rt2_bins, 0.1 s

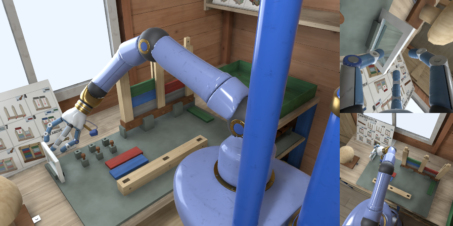R 614 332 909, -1 79 -62, 0 62 79, 57, tips 0 -37 147, 32 18 147, -31 18 147. Base. Camera -272 500 1519, 67 -52 -53, -63 -78 -3

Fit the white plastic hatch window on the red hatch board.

0 129 132 124 128 128 128 154 128 128 128 128 128 128 128 128 128 128 128 128
